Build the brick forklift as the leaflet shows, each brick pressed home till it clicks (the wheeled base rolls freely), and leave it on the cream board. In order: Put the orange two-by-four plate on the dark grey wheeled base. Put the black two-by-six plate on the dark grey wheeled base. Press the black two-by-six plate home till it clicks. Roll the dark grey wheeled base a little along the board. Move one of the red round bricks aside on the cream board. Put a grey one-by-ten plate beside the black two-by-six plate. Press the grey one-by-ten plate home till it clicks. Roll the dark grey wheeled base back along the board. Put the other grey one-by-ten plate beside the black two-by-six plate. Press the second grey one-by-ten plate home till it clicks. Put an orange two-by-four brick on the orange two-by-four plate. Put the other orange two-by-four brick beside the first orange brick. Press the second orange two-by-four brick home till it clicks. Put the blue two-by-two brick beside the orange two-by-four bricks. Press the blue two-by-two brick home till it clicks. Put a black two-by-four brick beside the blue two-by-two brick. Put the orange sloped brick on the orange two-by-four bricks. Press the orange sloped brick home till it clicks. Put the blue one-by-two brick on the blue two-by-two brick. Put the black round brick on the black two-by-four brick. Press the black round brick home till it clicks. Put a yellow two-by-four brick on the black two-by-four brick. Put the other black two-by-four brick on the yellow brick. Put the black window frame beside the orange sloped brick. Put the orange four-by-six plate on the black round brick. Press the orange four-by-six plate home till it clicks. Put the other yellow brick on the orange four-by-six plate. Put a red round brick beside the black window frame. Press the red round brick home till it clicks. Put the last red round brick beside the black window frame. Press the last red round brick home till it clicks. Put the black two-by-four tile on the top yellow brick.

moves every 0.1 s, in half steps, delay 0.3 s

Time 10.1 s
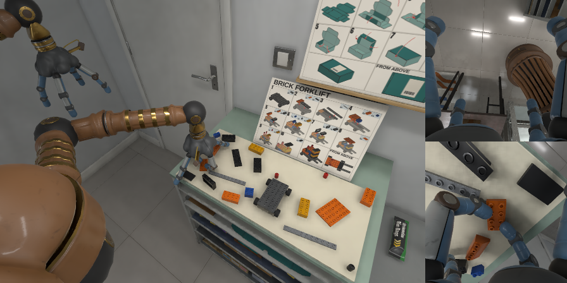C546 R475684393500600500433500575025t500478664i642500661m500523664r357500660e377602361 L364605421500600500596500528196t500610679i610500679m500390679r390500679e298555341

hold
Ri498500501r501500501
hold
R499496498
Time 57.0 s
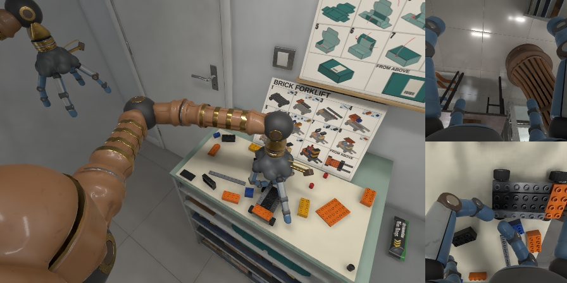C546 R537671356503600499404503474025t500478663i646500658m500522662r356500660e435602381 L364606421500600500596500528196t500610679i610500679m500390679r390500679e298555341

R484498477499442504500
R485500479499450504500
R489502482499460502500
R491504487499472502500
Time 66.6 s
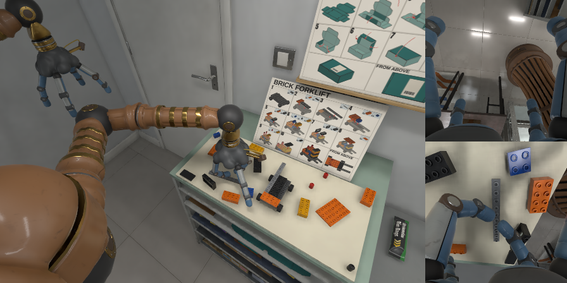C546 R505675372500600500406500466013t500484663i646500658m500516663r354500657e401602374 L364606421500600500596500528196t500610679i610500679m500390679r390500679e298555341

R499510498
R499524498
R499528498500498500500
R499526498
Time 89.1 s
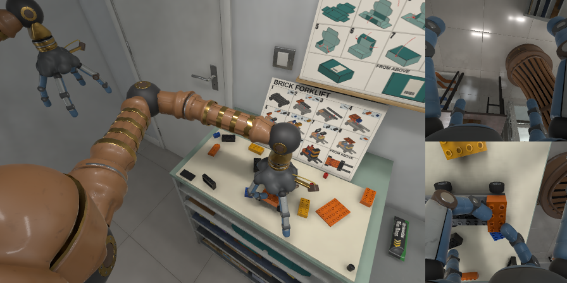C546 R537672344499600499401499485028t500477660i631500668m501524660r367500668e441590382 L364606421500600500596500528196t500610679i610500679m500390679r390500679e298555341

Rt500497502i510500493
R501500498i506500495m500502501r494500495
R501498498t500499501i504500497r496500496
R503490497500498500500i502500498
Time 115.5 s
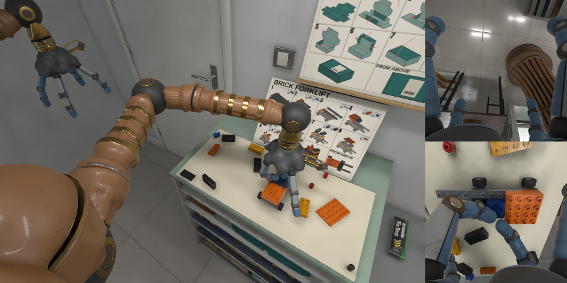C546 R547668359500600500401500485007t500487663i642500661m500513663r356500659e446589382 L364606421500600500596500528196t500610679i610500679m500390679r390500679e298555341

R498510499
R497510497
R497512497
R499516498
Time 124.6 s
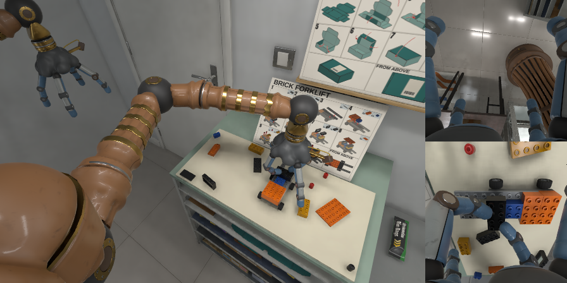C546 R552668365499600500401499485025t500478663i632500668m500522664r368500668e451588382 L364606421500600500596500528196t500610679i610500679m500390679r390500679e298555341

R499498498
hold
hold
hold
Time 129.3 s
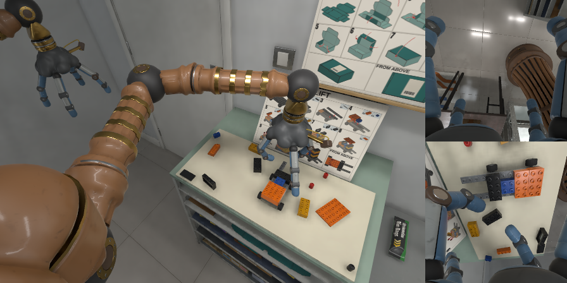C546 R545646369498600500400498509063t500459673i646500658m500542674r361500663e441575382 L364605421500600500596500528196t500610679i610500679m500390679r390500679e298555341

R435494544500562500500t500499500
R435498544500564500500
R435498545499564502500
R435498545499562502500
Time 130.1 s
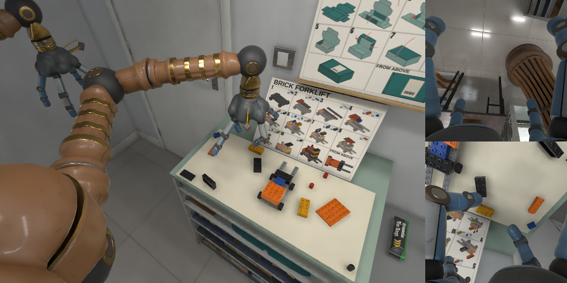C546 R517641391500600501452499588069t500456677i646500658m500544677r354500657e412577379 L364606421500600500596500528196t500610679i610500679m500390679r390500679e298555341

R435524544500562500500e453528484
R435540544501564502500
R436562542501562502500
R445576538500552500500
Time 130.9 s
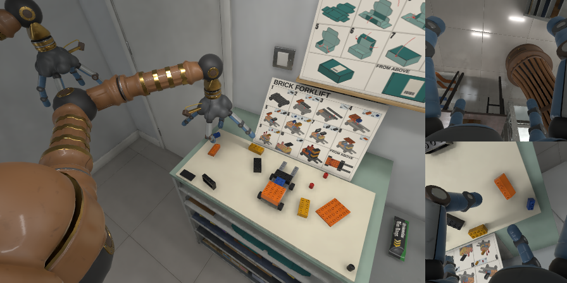C546 R490658411500600499542500591069t500456677i646500658m500544677r354500657e392590371 L364606421500600500596500528196t500610679i610500679m500390679r390500679e298555341

R499526498
R499510498e504514501
Re502512501
hold
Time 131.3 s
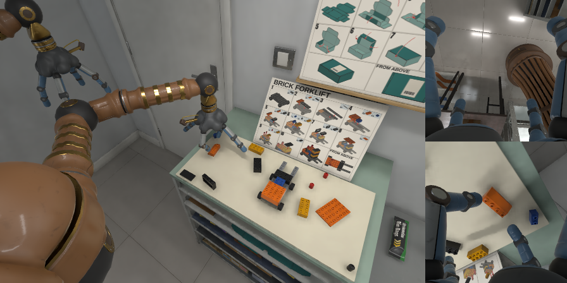C546 R487672413500600500550500586069t500456677i646500658m500544677r354500657e392595370 L364606421500600500596500528196t500610679i610500679m500390679r390500679e298555341

hold
R501508496
R501522498
R499528498
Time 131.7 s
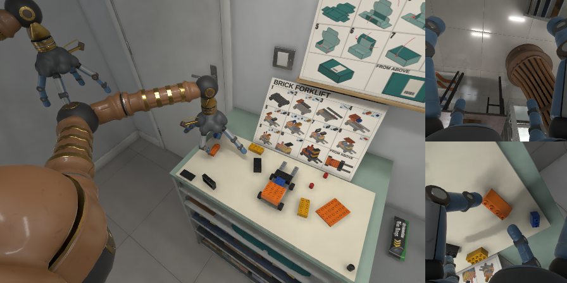C546 R487673413500600500550500587069t500456677i646500658m500544677r354500657e391596370 L364605421500600500596500528196t500610679i610500679m500390679r390500679e298555341

R499528498
R499522498
R499516498
R499508498
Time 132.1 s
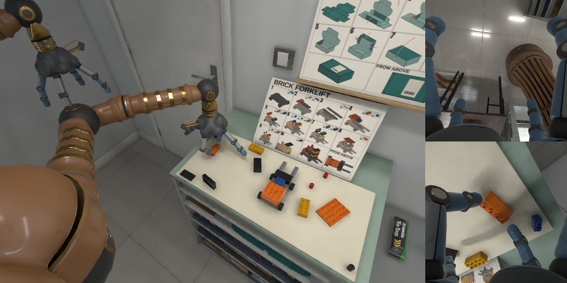C546 R487679413500600500550500587069t500456677i646500658m500544677r354500657e392599370 L364606421500600500596500528196t500610679i610500679m500390679r390500679e298555341

R499504498
hold
hold
Rt500503496m500498496
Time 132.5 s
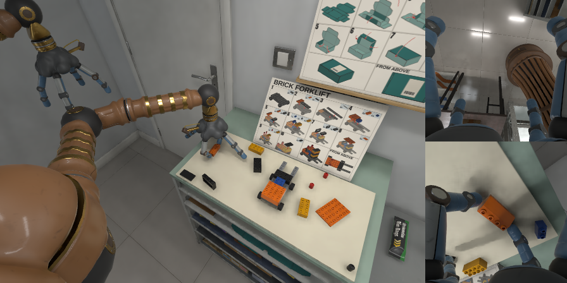C546 R487682413500600500550500587069t500456677i646500658m500544677r354500657e392601370 L364606421500600500596500528196t500610679i610500679m500390679r390500679e298555341

Rt500505493m500495493
Rt500505494
Rt500504494m500495493
Rt500502500i499500501m500497500r502500502
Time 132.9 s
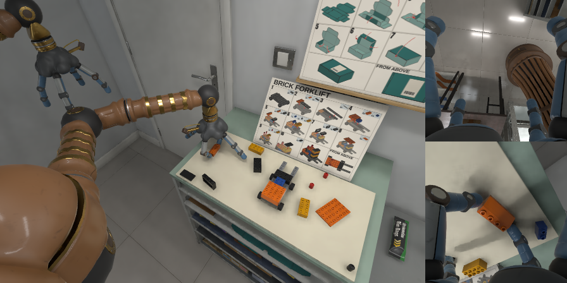C546 R487682413500600500550500587063t500459673i646500658m500541673r354500657e392601370 L364606421500600500596500528196t500610679i610500679m500390679r390500679e298555341

Ri494500505r507500506
Rt500503501i493500506m500495500r507500506
Rt500504497i493500506r507500506
Ri494500505r506500505
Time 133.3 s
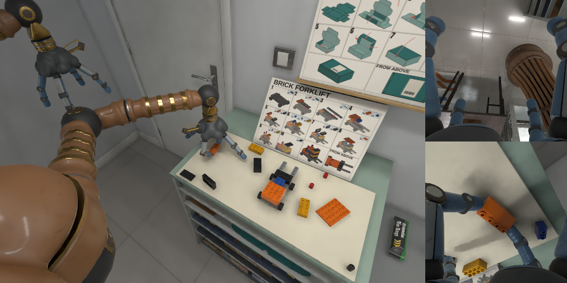C546 R487682413500600500550500587061t500460671i644500659m500540671r356500659e392601370 L364606421500600500596500528196t500610679i610500679m500390679r390500679e298555341

hold
Ri499500501r502500501
hold
R499488498t500503499i501500499m500495497r501500500
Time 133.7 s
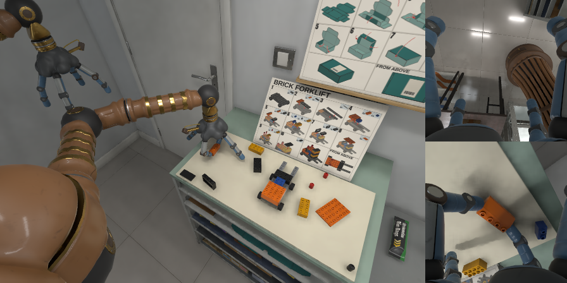C546 R487682413500600500550500587060t500460670i636500666m500540671r364500666e392601370 L364606421500600500596500528196t500610679i610500679m500390679r390500679e298555341

R499476496i501500499r504500502
R502458492500496500500
R508446486500492500500
R525444464500480500500e512484508
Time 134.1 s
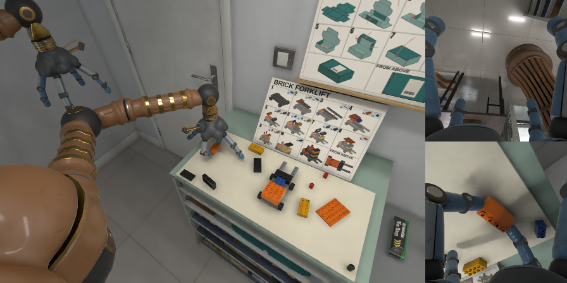C546 R487680413500600500550500587060t500460670i635500667m500539670r366500667e392599370 L364606421500600500596500528196t500610679i610500679m500390679r390500679e298555341

R542448441500466500500e520492510
R558458421500454500500e530500513
R568470410500446500500
R572482404500442500500
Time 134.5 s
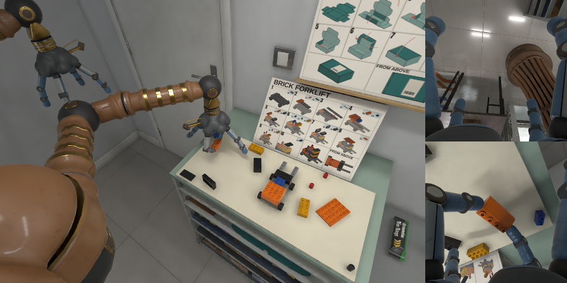C546 R492668405500600500536499593060t500460670i635500667m500539670r369500668e394595372 L364605421500600500596500528196t500610679i610500679m500390679r390500679e298555341

R570490404498442499500
R570494404498442499500
R572496402498442499500
R572498402498440499500e578524517
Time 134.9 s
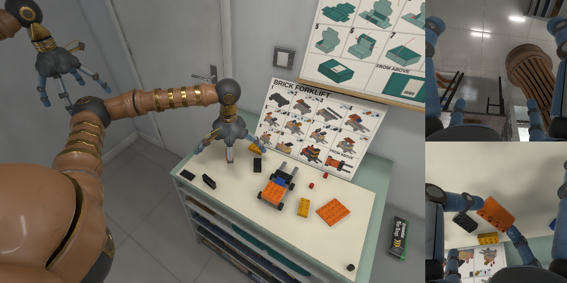C546 R510664382500600501487499599060t500460670i634500667m500539670r369500668e404596376 L364606421500600500596500528196t500610679i610500679m500390679r390500679e298555341

R570500404498442499500e582528513
R569500406500444500500e582522512
R563498412501448498500e579518507
R553498426499456498500e568518501
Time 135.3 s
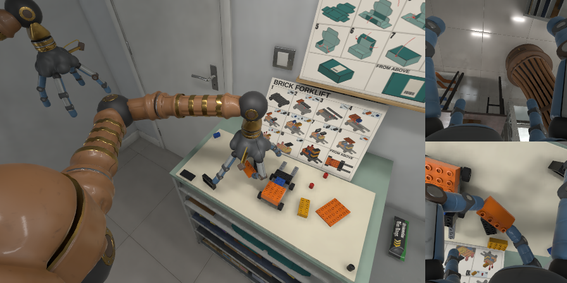C546 R524664364499600500449499586060t500460670i634500667m500539670r369500668e422599380 L364606421500600500596500528196t500610679i610500679m500390679r390500679e298555341

R540500443498466499500e550518500
R523504465498480499500
R509506482501490498500
R502504492
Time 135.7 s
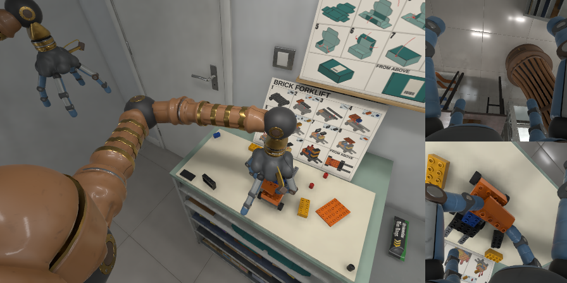C546 R536664348499600500423499564060t500460670i634500667m500539670r369500668e439602381 L364605421500600500596500528196t500610679i610500679m500390679r390500679e298555341

hold
hold
hold
R501500498
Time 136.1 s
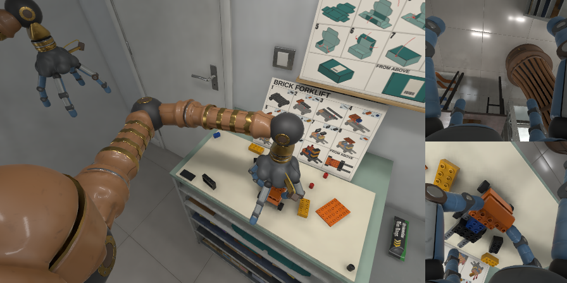C546 R538665346500600500420500560060t500460670i634500667m500539670r369500668e441603380 L364606421500600500596500528196t500610679i610500679m500390679r390500679e298555341

R501504498501500498500
R499506498
R497504497502500499500
hold
hold
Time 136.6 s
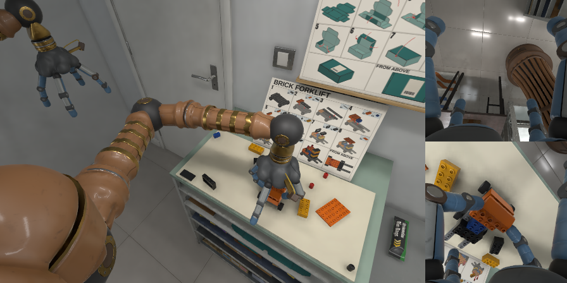C546 R538667346501600501420500560060t500460670i634500667m500539670r369500668e441604380 L364606421500600500596500528196t500610679i610500679m500390679r390500679e298555341

hold
R501500498
R501502498
R499502498
R499502498
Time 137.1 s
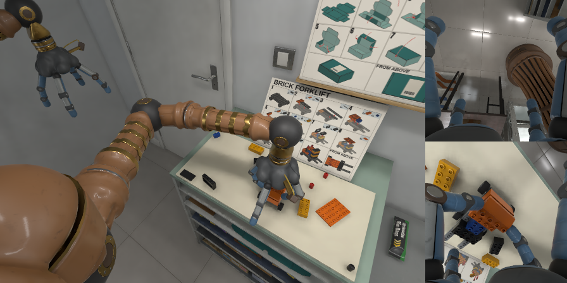C546 R538667346501600501420500560060t500460670i634500667m500539670r369500668e440604380 L364606421500600500596500528196t500610679i610500679m500390679r390500679e298555341

R499502498
hold
hold
hold
R499500498
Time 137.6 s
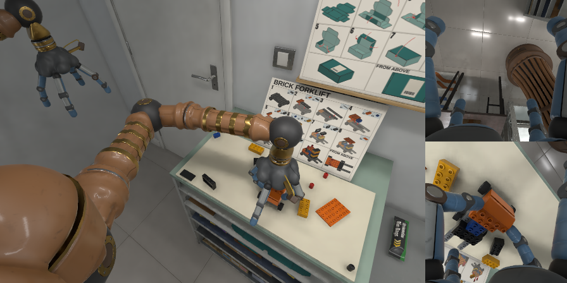C546 R538668346501600501420500560059t500460670i634500667m500539670r369500668e440605380 L364605421500600500596500528196t500610679i610500679m500390679r390500679e298555341

Rt500502499i503500498m500497499
Rt500501500i501500499m500499500
R497498497t500499501i499500500m500500501
Rt500499502i499500501m500501502
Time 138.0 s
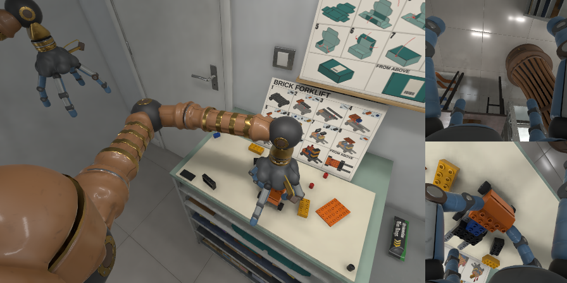C546 R538668346501600501420500560059t500460670i635500667m500539670r369500668e440605380 L364606421500600500596500528196t500610679i610500679m500390679r390500679e298555341

R499500498t500498503m500502503
Rt500497504m500503504
Rt500496505m500503505
Rt500498503i505500496r493500495
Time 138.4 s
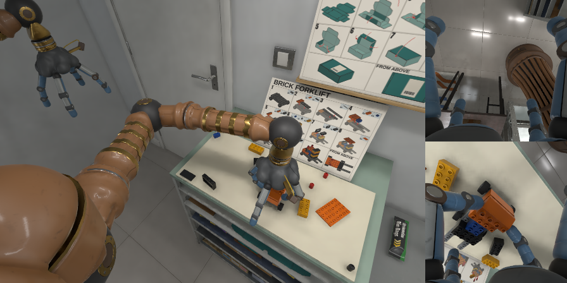C546 R538668346501600501420500560063t500458672i635500667m500541672r369500668e440605380 L364606421500600500596500528196t500610679i610500679m500390679r390500679e298555341

Ri508500493r490500493
Ri508500493r489500492
Ri507500494r493500495
Rr495500496
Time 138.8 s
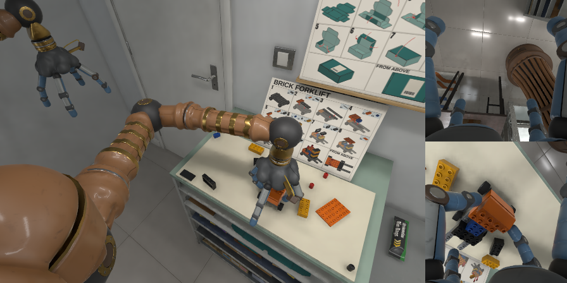C546 R538668346501600501420500560070t500455677i637500665m500544677r366500666e440605380 L364606421500600500596500528196t500610679i610500679m500390679r390500679e298555341

hold
R499496498i501500499r498500498
R499490498
R499480498t500504496m500497496
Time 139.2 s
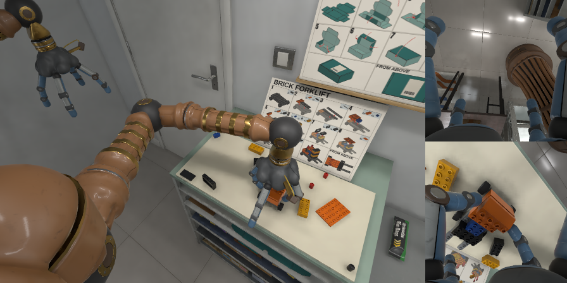C546 R538668346501600501420500560070t500455677i645500658m500544677r356500659e440605380 L364606421500600500596500528196t500610679i610500679m500390679r390500679e298555341

R499464498t500508491m500491489
R499452496t500510487m500490487
R497454495499500502500t500507496i498500501m500497499r501500502
R495466494498500501500t500499501i501500500m500500499r499500500
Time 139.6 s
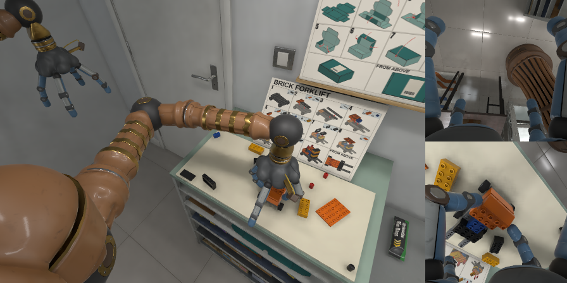C546 R538664346501600501420500560061t500460672i646500658m500540672r354500658e441602381 L364606421500600500596500528196t500610679i610500679m500390679r390500679e298555341

R497498495t500500499m500498497
R499528496t500501496
R499532498499500502500t500502496
R499520498t500500501i498500502m500499499r501500500e497520497
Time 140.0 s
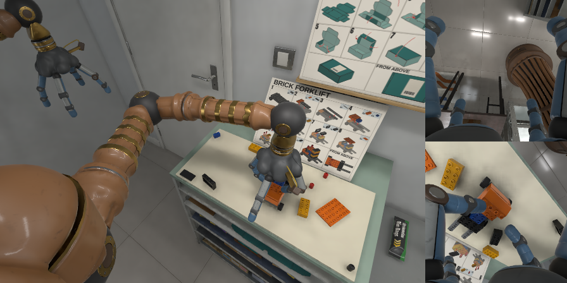C546 R537658345501600500420500560051t500464667i645500658m500535666r353500657e441599381 L364605421500600500596500528196t500610679i610500679m500390679r390500679e298555341

R499508498t500499501i500500501m500501500r499500499
Rt500501499r497500497
Rr497500497
Rr496500496
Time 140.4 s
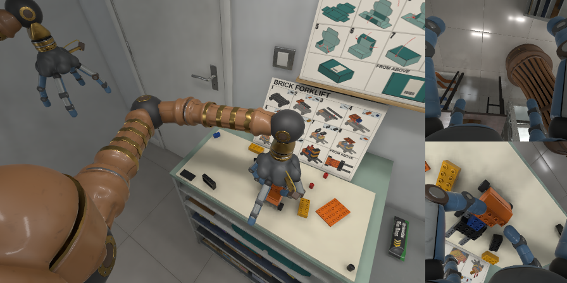C546 R537663345500600500420500560048t500465665i646500658m500533663r358500661e441602381 L364606421500600500596500528196t500610679i610500679m500390679r390500679e298555341

Ri502500498r495500496
R499504498r495500496
R501510498
R501512498r500500499
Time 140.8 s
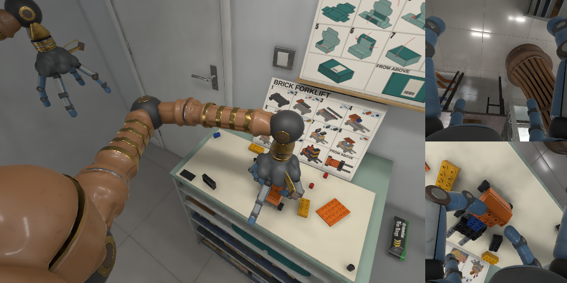C546 R537663345500600500420500560047t500467663i644500659m500534663r357500660e441602381 L364605421500600500596500528196t500610679i610500679m500390679r390500679e298555341

R499510496
R499510496r498500498
R499514498t500499501m500499500r497500497
R498516499r497500497
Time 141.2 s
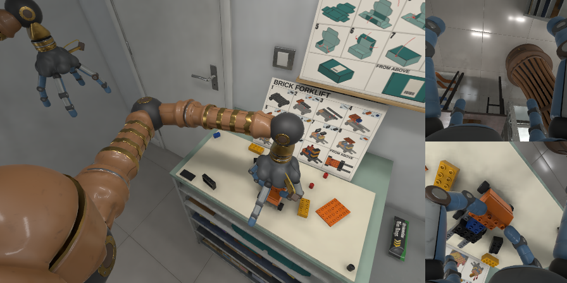C546 R537666345500600500420500560047t500468662i644500659m500534663r358500661e441603380 L364605421500600500596500528196t500610679i610500679m500390679r390500679e298555341

R499520498r497500497
R499524498r497500497
R499528498r497500497
R499532498t500497505
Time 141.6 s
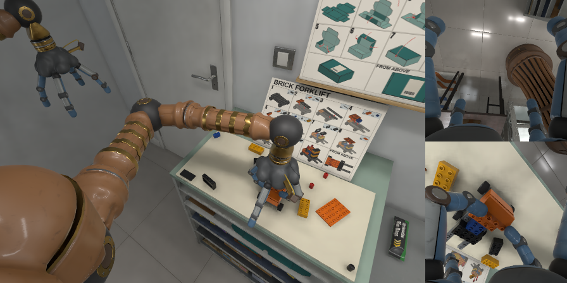C546 R537667345500600500420500560045t500469660i644500659m500534662r359500662e441604380 L363605420500600500596500528196t500610679i610500679m500390679r390500679e298555341

R499534498m500498502r497500497
R499532498m500497503r493500494
R499530498t500494509m500497503
R501516498t500493510r492500493
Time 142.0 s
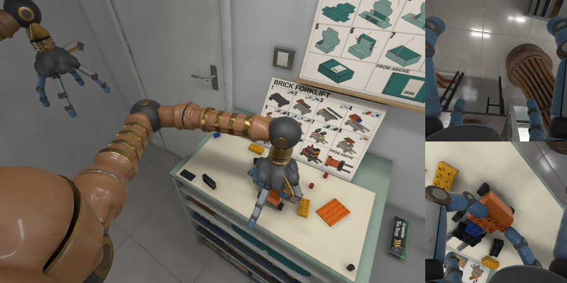C546 R537668345501600500420501560044t500471657i644500659m500534660r361500664e440605380 L363606420500600500596500528196t500610679i610500679m500390679r390500679e299555341

R501504498t500493510m500497504r497500497
R501498496t500492509m500498503
R500494494t500491509
R498492493t500490509
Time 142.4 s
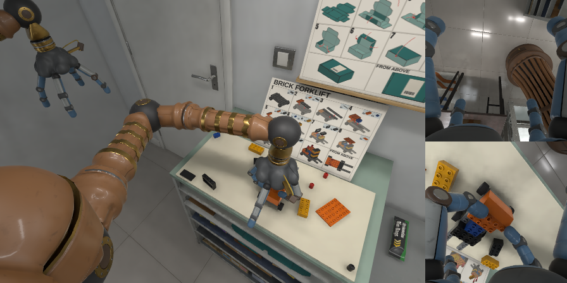C546 R537667346501600500420501560043t500470660i644500659m500533663r354500657e440604380 L363606421500600500596500528196t500610679i610500679m500390679r390500679e299556341

R497494495t500488510m500503503
Rt500485510
Rt500497501m500504501
Rt500503496m500502499
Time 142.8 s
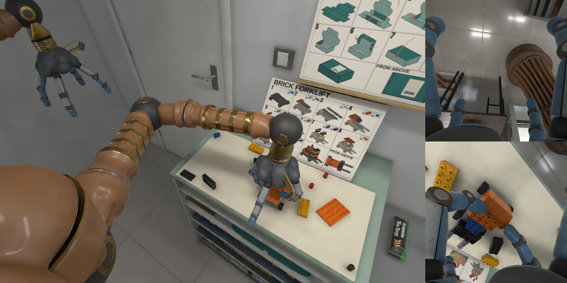C546 R537666345500600500420500560051t500462669i644500659m500533666r354500657e440603381 L364605421500600500596500528196t500610679i610500679m500390679r390500679e298555341

R499496498t500507495
Rt500505495
hold
hold
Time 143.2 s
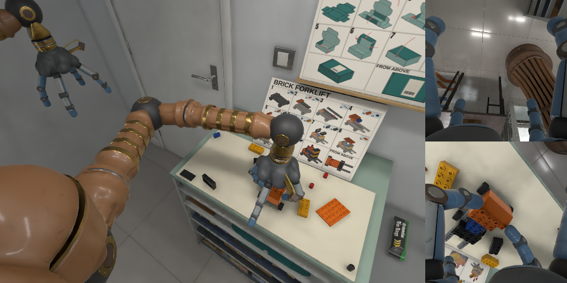C546 R537666345500600500420500560056t500460669i644500659m500536666r354500657e441603381 L364605421500600500596500528196t500610679i610500679m500390679r390500679e298555341

R498490501t500500501
R493482510501502498500t500501500
R480480534497506497500t500501500e454502499
R464484558495508494500t500502498i502500498m500497497e433506495
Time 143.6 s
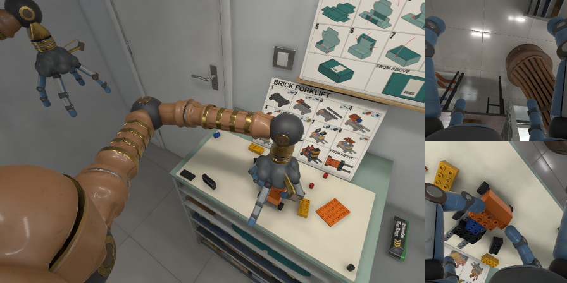C546 R537665346500600500420500560053t500463666i644500659m500536666r354500657e441602381 L364605421500600500596500528196t500610679i610500679m500390679r390500679e298555341

R451488583494512492500t500508497m500492497e411506491
R443490602494516492500t500511497m500488497e404506486
R439494609492516491500t500509498m500490499e409508482
R438498611492516491500t500505499e418508480 L499498496
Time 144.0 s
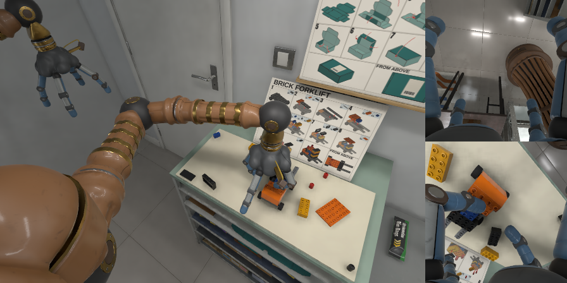C546 R529661361504600496426506567043t500469664i644500660m500531664r354500657e427602380 L363606421500600500596500528196t500610679i610500679m500390679r390500679e298555341

R436498612492516491500m500496500e433508480
R435498614492516493500t500502500m500497500e447508482
R437498615492518493500t500502499i502500498m500498498r501500501
R437500615493518494500t500503499i499500501m500497498r506500505
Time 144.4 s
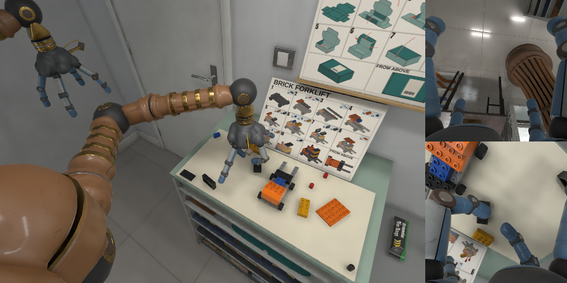C546 R517661384509599489434514574028t500476663i643500660m500523663r354500657e409604376 L364606421500600500596500528196t500610679i610500679m500390679r390500679e298555341

R437504615493516494500t500501500i503500497m500499500r500500501
R438508611492516493500t500501499i501500499m500497499r503500502
R441518610493516494500i499500501r505500504
R445528603495516494500t500500501i505500496m500501501r497500498
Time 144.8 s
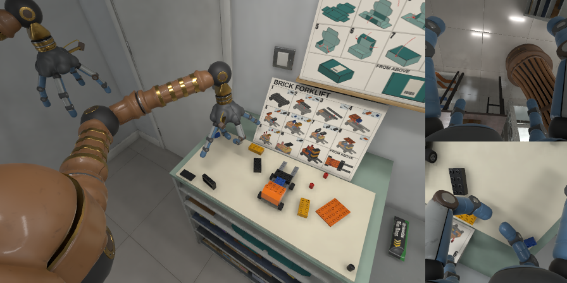C546 R504662410513597480446524581022t500478662i642500661m500520662r357500660e403603374 L364606421500600500596500528196t500610679i610500679m500390679r390500679e298555341

R456538581495512496500i505500496
R467542555498508499500t500500501
R483536528500504500500
R495526509
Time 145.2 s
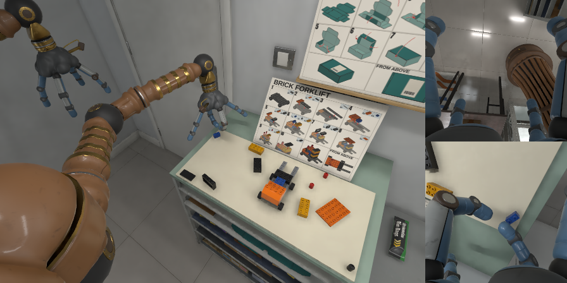C546 R491669434515594470458533584023t500478663i645500659m500520663r354500658e409603376 L364606421500600500596500528196t500610679i610500679m500390679r390500679e298555341

R498512499
R499502498
hold
hold
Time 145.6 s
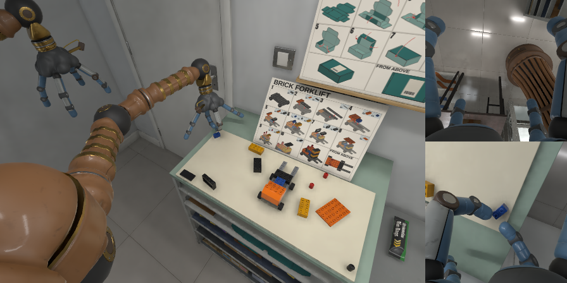C546 R489674436515594470459533585023t500478663i646500657m500521663r355500658e412605376 L364606421500600500596500528196t500610679i610500679m500390679r390500679e298555341

hold
hold
R501508496
R503520497
R502526499e518522501
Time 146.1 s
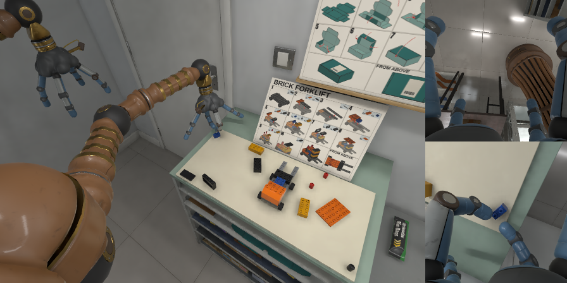C546 R489674437514594471459533585023t500478663i646500657m500521663r355500658e412605376 L364606421500600500596500528196t500610679i610500679m500390679r390500679e298555341

R501526498
R499524498502498501500
R499516498
R497508495500500500500
